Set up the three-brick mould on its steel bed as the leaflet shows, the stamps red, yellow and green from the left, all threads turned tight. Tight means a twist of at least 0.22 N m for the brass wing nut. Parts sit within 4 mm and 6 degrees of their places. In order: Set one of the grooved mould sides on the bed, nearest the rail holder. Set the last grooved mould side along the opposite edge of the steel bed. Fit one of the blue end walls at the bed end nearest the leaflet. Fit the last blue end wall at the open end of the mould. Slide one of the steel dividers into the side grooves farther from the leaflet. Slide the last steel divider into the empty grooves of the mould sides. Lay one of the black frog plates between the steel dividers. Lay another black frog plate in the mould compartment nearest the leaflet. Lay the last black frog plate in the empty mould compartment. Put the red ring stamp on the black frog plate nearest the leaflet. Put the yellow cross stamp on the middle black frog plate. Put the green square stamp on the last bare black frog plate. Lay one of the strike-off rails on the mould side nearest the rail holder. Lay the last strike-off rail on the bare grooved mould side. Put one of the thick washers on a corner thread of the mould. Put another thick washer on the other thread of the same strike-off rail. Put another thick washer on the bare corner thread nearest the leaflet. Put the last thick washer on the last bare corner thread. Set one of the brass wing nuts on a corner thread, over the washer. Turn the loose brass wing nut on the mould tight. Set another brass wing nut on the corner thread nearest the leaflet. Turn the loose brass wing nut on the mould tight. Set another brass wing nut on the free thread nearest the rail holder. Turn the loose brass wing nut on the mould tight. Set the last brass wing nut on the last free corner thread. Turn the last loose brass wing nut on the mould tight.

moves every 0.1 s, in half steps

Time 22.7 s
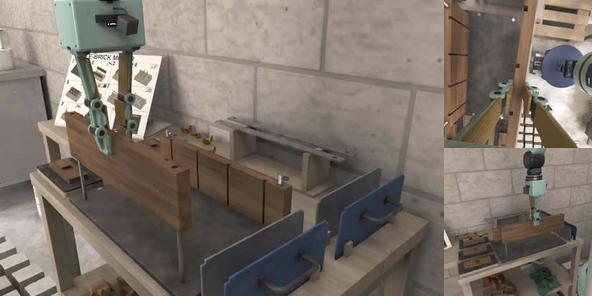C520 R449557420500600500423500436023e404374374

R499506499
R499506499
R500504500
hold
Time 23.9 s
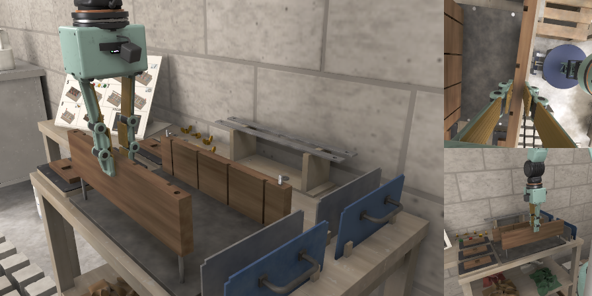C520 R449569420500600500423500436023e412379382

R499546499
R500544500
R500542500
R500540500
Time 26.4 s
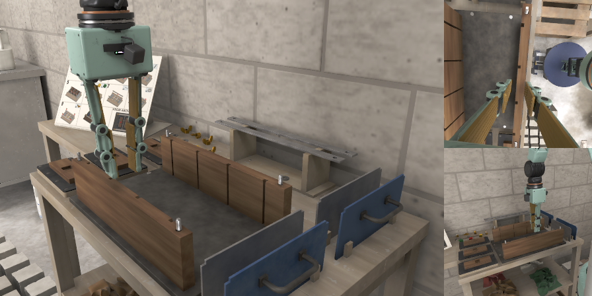C520 R453566420500600500418500443034e412378380

R569464496500538503497
R588478498500538503500
R602488495500538500496
R609498494499536499500
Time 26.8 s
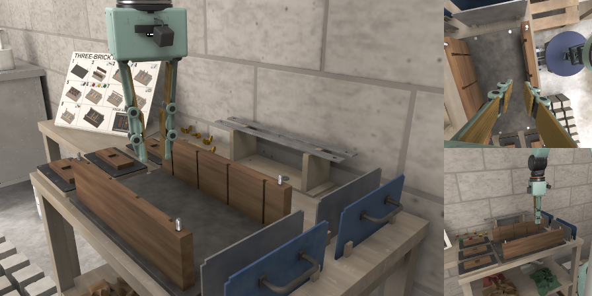C520 R469560419498600501406498467030e418379376

R613506495499536499500
R615510494499536499500
R615510494500538497500
R615512494499538496500
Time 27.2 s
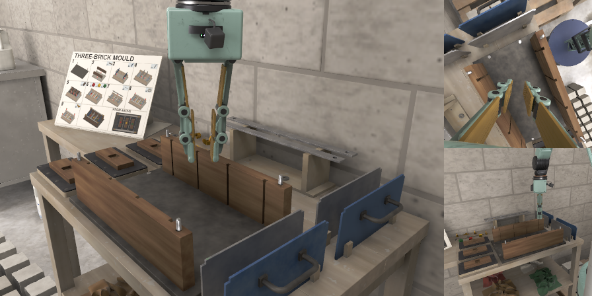C520 R492561418496600501400497492030e432385377

R615512494499538496496
R616512495500540497500
R616512495500540497495
R613514495500538497500
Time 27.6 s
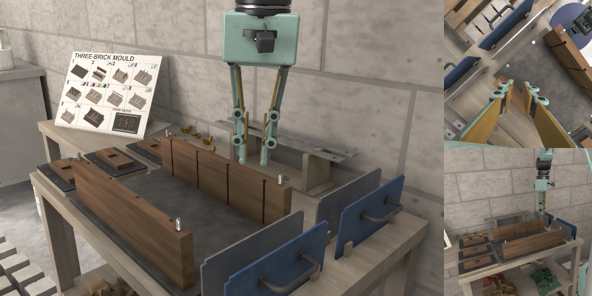C520 R513563417496600502401496517025e447394378

R613514495499538496500
R615512494499538496500
R616512495500536494500
R616514495501532496500
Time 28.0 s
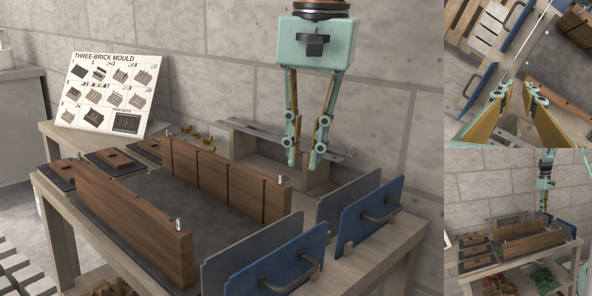C520 R539565417496600502411495545025e461404378

R615516494500528497497
R615516494500528497500
R606518497500532497496
R592520497500536497500
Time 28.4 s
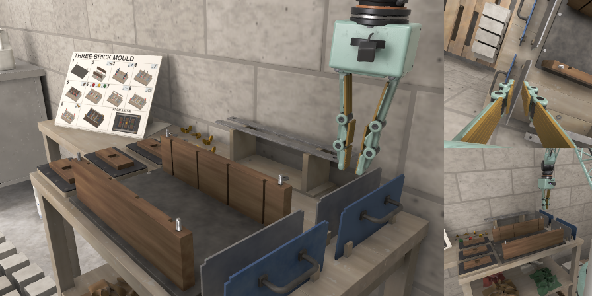C520 R561568416495600503422494563021e475417378

R568522498500534494500
R538518499500526494500
R516512499500516494500
R506508500
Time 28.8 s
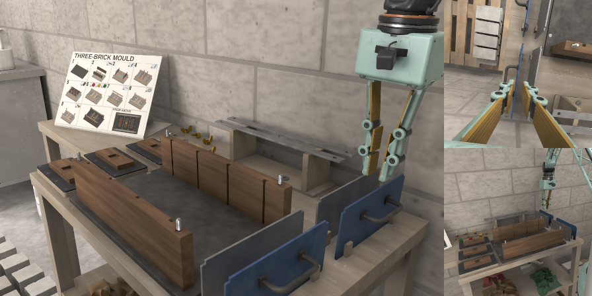C520 R571571415496600503436495576021e481423378

R500504500500502497500
R500500500
hold
R501504501
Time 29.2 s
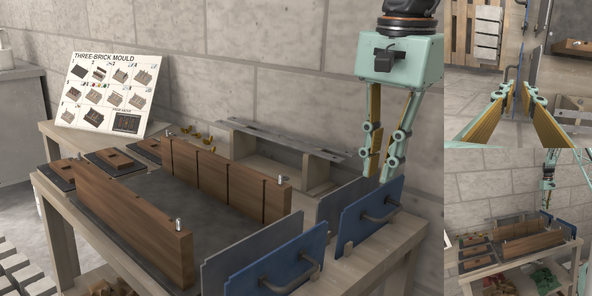C520 R571572415497600503436496577021e481423378

R500512500
R501524499501500501500
R501534499
R503538500
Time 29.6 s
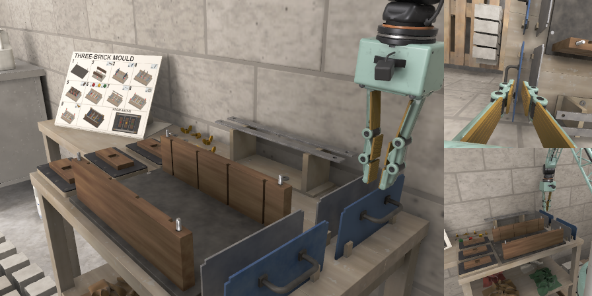C520 R571576415497600504436495577021e483425378

R500538503
R499534501
R499532501
R499530501
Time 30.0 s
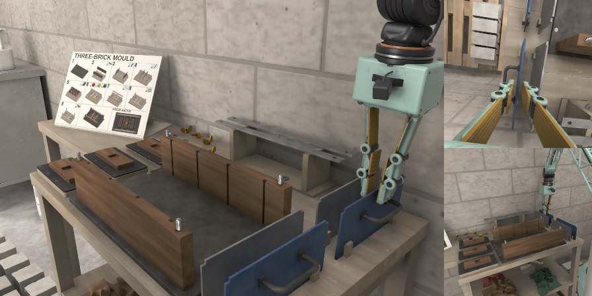C520 R571583416496600504436495577021e485429379

R499528501
R499520501500500500480
hold
R500502500
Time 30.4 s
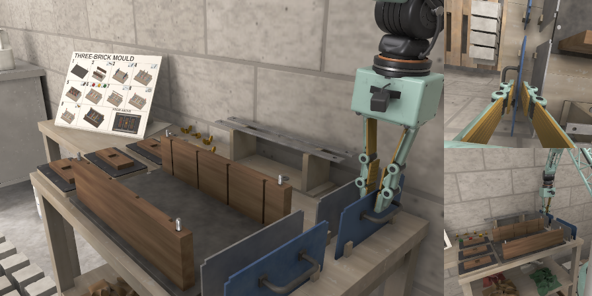C520 R571587416496600504436495577013e487431380

hold
hold
hold
R500496500
R500482500
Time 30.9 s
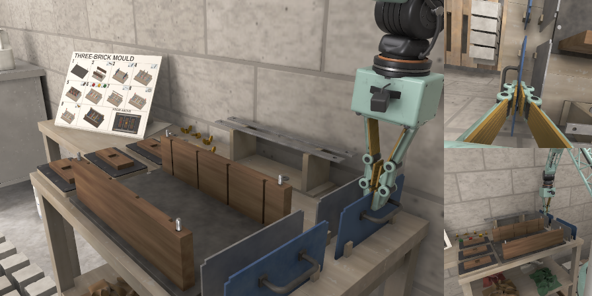C520 R571587416496600504436495577003e487431380

R500460500
R500426500
R500396500
R500380500
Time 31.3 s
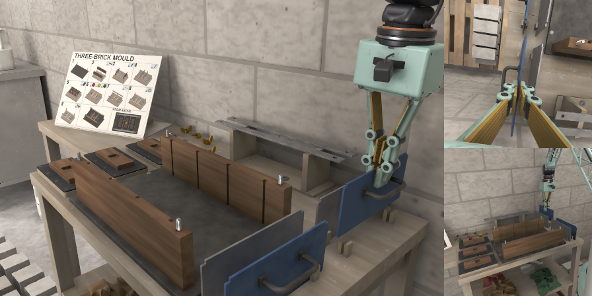C520 R571572416496600504436495577003e482425378

R497382503501492499500
R486398508501476499500
R470418512501460499500
R455436519500448497500
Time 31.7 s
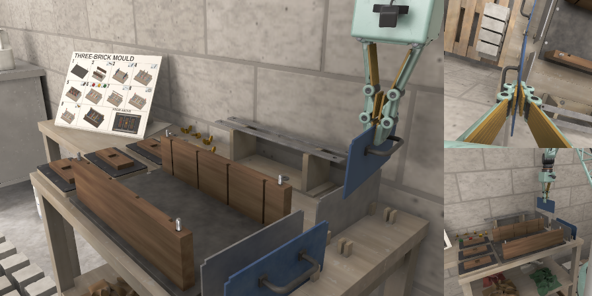C520 R567553418497600504422495562003e474414376

R442452526500440497500
R426464533500436497500
R415474539500434500500
R402482543500436500500
